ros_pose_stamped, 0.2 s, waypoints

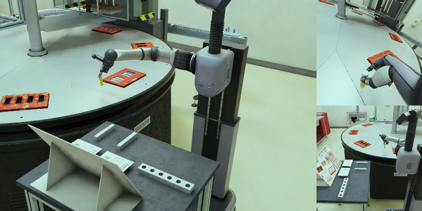R 175 -655 1031, 25 -39 -89, -90 -44 -6, 6, tips 13 26 104, 13 52 105, 6 38 52, -8 37 46. Base. Camera 1545 567 1791, -76 -45 -47, -52 85 3
pose: {position: {x: 0.1749, y: -0.6554, z: 1.0309}, orientation: {x: 0.820, y: -0.521, z: 0.214, w: 0.101}}
gripper: {position: 0.0061}
thumb: {thumb_x: 0.0130, thumb_y: 0.0264, thumb_z: 0.1042}
index: {index_x: 0.0128, index_y: 0.0523, index_z: 0.1055}
middle: {middle_x: 0.0057, middle_y: 0.0379, middle_z: 0.0524}
ring: {ring_x: -0.0084, ring_y: 0.0366, ring_z: 0.0465}
base: {forward: 0.0000, left: 0.0000, turn_left: 0.000}

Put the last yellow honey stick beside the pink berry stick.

pose: {position: {x: 0.0811, y: -0.6720, z: 1.0273}, orientation: {x: 0.785, y: -0.588, z: 0.171, w: 0.096}}
gripper: {position: 0.0000}
thumb: {thumb_x: 0.0141, thumb_y: 0.0348, thumb_z: 0.1019}
index: {index_x: 0.0142, index_y: 0.0437, index_z: 0.1028}
middle: {middle_x: 0.0057, middle_y: 0.0374, middle_z: 0.0531}
ring: {ring_x: -0.0084, ring_y: 0.0362, ring_z: 0.0464}
base: {forward: -0.0001, left: -0.0001, turn_left: 0.000}
